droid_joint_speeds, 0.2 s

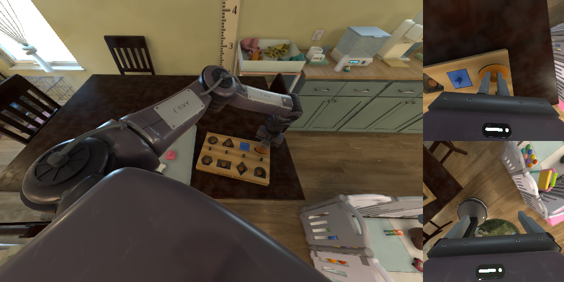R joints -15 131 8 108 -66 33 124, 431 -410 300, 0 0 -100, 0 -100 0, 110. L joints 88 1 -119 52 -65 15 -32, 584 42 62, 0 0 -100, 6 -100 0, 14. Torso joints 889. Base. Head 35 55. Camera 116 38 674, 47 33 -82, 57 -82 0

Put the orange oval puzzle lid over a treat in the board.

[0.00, 0.00, 0.00, 0.00, 0.00, 0.00, 0.00, 0.00, -0.03, -0.03, -0.02, -0.06, 0.02, 0.01, -0.03, 0.90, 0.000, 0.000, 0.000, 0.00, 0.00, 0.00]
